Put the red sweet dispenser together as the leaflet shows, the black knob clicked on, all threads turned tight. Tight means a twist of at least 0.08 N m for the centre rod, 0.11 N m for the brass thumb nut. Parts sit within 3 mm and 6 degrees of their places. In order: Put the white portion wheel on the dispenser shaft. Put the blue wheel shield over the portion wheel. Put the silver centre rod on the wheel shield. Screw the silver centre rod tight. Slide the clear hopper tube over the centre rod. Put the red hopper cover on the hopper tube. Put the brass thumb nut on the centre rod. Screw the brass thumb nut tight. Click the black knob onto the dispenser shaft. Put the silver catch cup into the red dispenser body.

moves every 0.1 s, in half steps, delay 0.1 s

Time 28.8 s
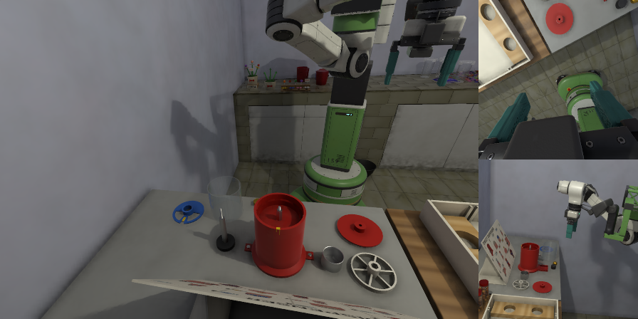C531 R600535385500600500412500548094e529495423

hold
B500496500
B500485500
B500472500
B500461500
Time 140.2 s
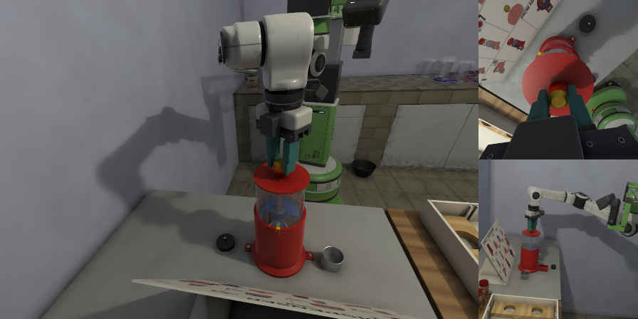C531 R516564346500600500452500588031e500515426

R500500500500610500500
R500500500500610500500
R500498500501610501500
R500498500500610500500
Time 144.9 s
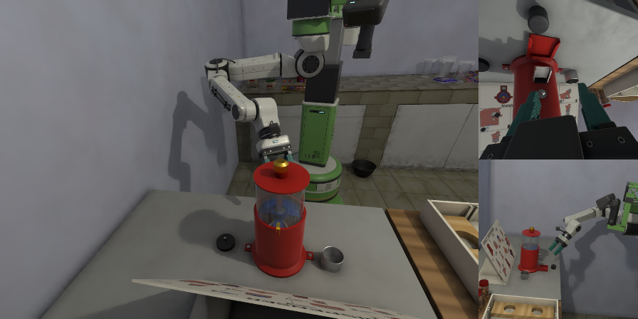C531 R524602383524573436594500535060e473540493

R484562518486472494500e519602556
R487560518489476494500
R491550514493482496500
R494534508496488498500
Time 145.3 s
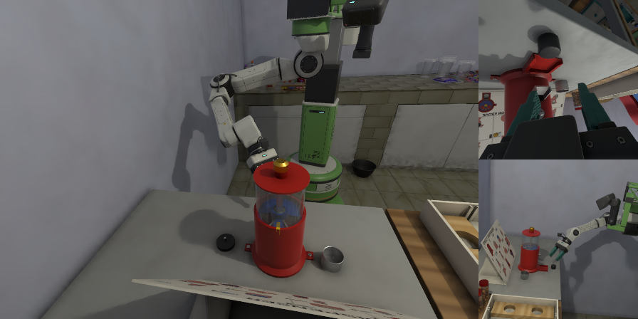C531 R521615387539565435586500552060e478560503

R497518506
hold
R500500500500500500500
hold
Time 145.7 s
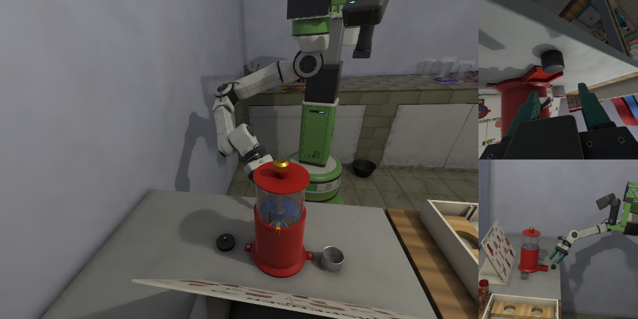C531 R520619388542564436584500555060e480564504

R500498500
R500502500
R500514500
R500528500
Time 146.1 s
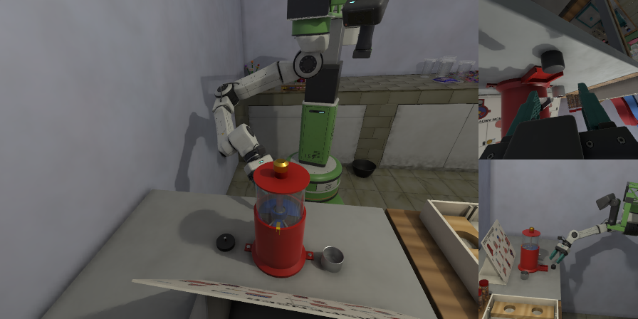C531 R520620387542564436584500555060e480565504

R500544500
R500550500
R500542500
R501526501
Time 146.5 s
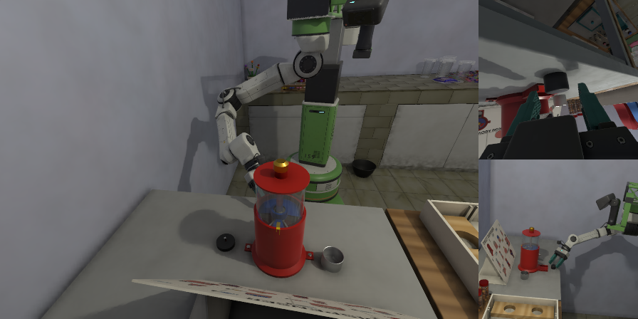C531 R520629387542564436584500555060e483572504

R501512501
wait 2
R500500500500500500460
R500500500500500500460
R499498499500500500460
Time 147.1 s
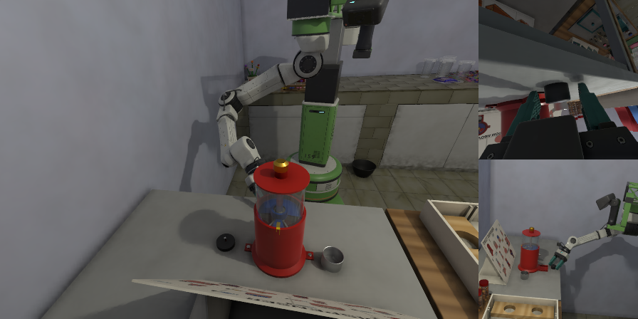C531 R520631387542564436584500555060e483573504

R499498499500500500460
R500500500500500500460
R501500501500500500462
hold
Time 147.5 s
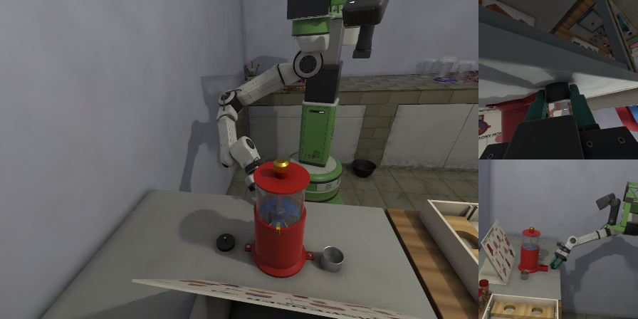C531 R520631387542564436584500555035e483573504

R500500500
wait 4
R500490500503496503500
R501480501507488504500
R503474503514470512500
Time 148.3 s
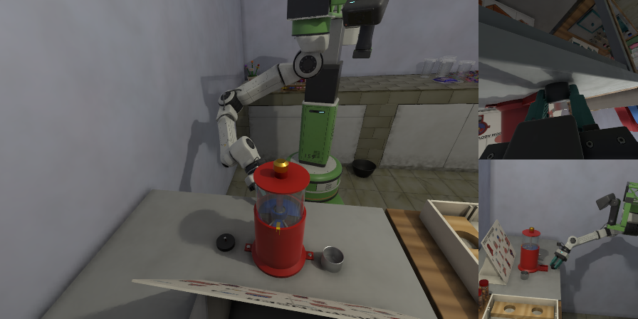C531 R520629387543566438582500557035e482570502

R504474504522454520500
R506472503527442529500
R503474503527434535500
R499478501524430540500
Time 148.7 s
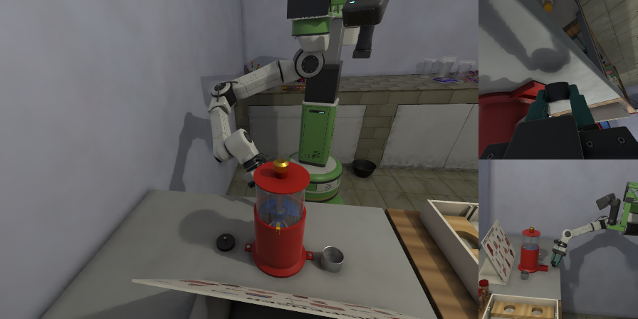C531 R521624388547582466557501582035e475553483

R496480501518430543500
R496480498513432546500
R493480496507432545500
R492482491500432547500
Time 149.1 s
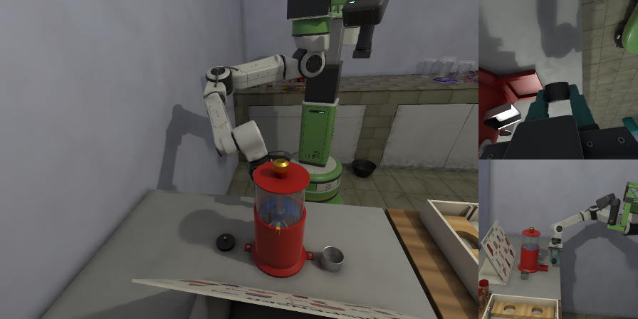C531 R520620388526596497508501600035e478535461

R492482488494432547500
R492480486489432546500
R494478481483432543500
R497478476478432540500
